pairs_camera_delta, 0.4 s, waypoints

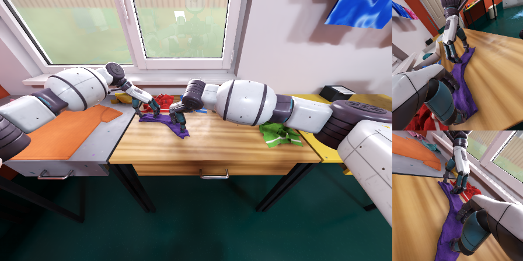R -90 -27 686, -3 73 68, -55 -58 60, 56, tips 21 22 153, 30 98 155, 6 98 154. L -279 -91 756, 0 74 67, -100 1 0, 60, tips 21 -17 153, 30 -98 154, 5 -98 155. Base. Head 0 42. Camera 1221, 0 -74 -67

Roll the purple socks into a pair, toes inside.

R: position x=+4 y=+5 z=-3 rotation rx=-0.5 ry=+0.4 rz=-0.5 grip=+14 thumb thumb_x=+0 thumb_y=-12 thumb_z=+0 index index_x=+0 index_y=+2 index_z=+0 middle middle_x=+0 middle_y=+2 middle_z=+0 | L: position x=+0 y=+0 z=+0 rotation rx=+0.0 ry=+0.1 rz=-0.2 grip=+1 thumb thumb_x=+0 thumb_y=+1 thumb_z=+0 index index_x=+0 index_y=+0 index_z=+1 middle middle_x=+0 middle_y=+0 middle_z=+0 | base forward=+0 left=+0 turn_left=+0.0 | head pan=-0.3 tilt=+0.2
